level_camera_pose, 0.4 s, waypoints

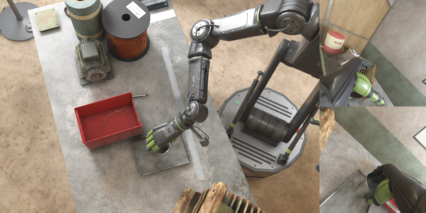R 52 1237 302, -16 98 -8, -86 -18 -47, 62, tips 15 9 125, 22 86 125, 4 87 125, -13 80 122, -28 83 109. L 434 803 208, -95 31 2, 3 4 100, 96, tips 15 12 123, 21 -106 124, 4 -106 125, -13 -107 122, -28 -104 102. Camera 1355, 4 94 35, 100 -4 0
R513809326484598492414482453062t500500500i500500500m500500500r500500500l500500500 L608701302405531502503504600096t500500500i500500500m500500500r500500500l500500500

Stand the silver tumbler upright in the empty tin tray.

R515816326485599492413483453047t502529495i499483499m500491499r500499500
